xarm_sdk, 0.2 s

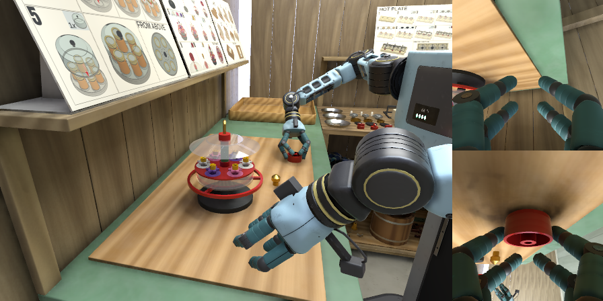R 260 -396 43, 18 65 -74, -96 27 0, 48, tips 18 -31 131, 19 33 131, -19 15 128, -19 -15 128. L 609 150 146, 43 -52 -74, 77 64 0, 24, tips 18 20 131, 19 -20 131, -19 -20 131, -19 21 131. Base. Camera 731 470 427, -22 -91 -36, -97 23 -1
right.set_servo_cartesian([260.4, -396.3, 42.7, 179.9, 42.2, -105.8])
right.set_gripper_position(363)
right.move_thumb(18.2, -31.1, 130.8)
right.move_index(18.6, 32.8, 131.3)
right.move_middle(-18.6, 14.7, 127.7)
right.move_ring(-18.6, -14.8, 127.6)
left.set_servo_cartesian([609.0, 150.1, 146.2, -179.9, 42.4, 129.8])
left.set_gripper_position(186)
left.move_thumb(18.5, 20.3, 130.6)
left.move_index(18.6, -20.4, 130.8)
left.move_middle(-18.6, -19.9, 131.1)
left.move_ring(-18.6, 20.7, 131.0)
base.move(0.0, 0.0, 0.0)

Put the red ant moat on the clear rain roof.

right.set_servo_cartesian([260.1, -397.1, 56.7, 179.9, 42.2, -105.7])
right.set_gripper_position(250)
right.move_thumb(18.2, -18.1, 128.5)
right.move_index(18.6, 12.9, 127.3)
right.move_middle(-18.6, 13.3, 127.3)
right.move_ring(-18.6, -13.3, 127.2)
left.set_servo_cartesian([608.8, 150.2, 146.3, -179.9, 42.4, 129.8])
left.set_gripper_position(185)
left.move_thumb(18.5, 19.9, 130.7)
left.move_index(18.6, -20.2, 130.7)
left.move_middle(-18.6, -20.3, 131.2)
left.move_ring(-18.6, 20.8, 131.0)
